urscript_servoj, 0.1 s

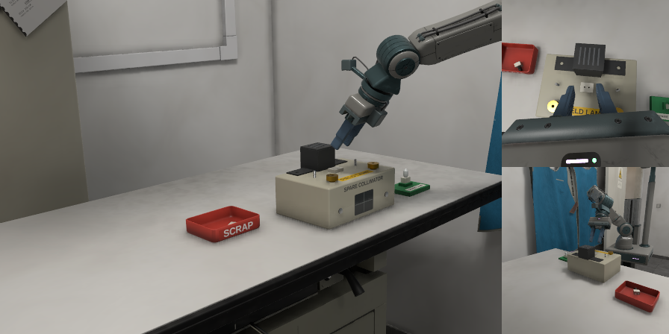R joints 61 42 88 112 -74 49 -124, 612 15 163, 56 3 -82, 4 -100 -1, 36. Torso joints 398. Camera -75 1117 431, 64 -73 -24, -76 -65 -4
servoj([1.0600, 0.7403, 1.5329, 1.9582, -1.2936, 0.8490, -2.1645])
rq_move(172)
set_torso([0.398])

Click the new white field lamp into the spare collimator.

servoj([1.2119, 0.7488, 1.5792, 2.0107, -1.2779, 0.8426, -2.2134])
set_torso([0.397])
